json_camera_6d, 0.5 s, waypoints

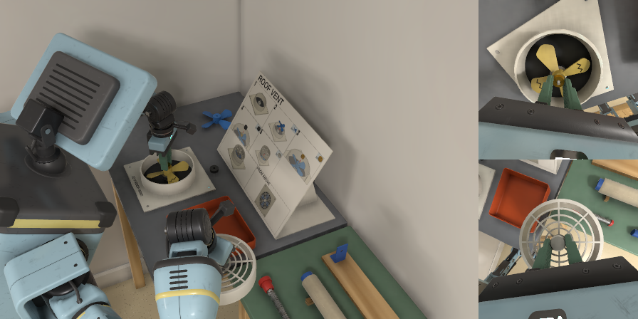R -49 218 1182, 22 43 88, 87 32 -37, 27. L -221 11 1613, 0 76 65, -25 63 -74, 20. Base. Camera 1118, -1 -76 -65
{"right": {"position": [-0.049, 0.218, 1.182], "rotation": [0.443, -0.843, 0.306, 0.870, 0.323, -0.373], "gripper": 0.027}, "left": {"position": [-0.221, 0.011, 1.613], "rotation": [0.969, 0.160, -0.187, -0.246, 0.631, -0.736], "gripper": 0.020}, "base": [0.000, 0.000, 0.000]}

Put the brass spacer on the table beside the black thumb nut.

{"right": {"position": [-0.050, 0.217, 1.182], "rotation": [0.443, -0.843, 0.305, 0.870, 0.322, -0.373], "gripper": 0.016}, "left": {"position": [-0.209, -0.022, 1.595], "rotation": [0.993, 0.074, -0.089, -0.116, 0.645, -0.755], "gripper": 0.010}, "base": [0.000, 0.000, 0.000]}
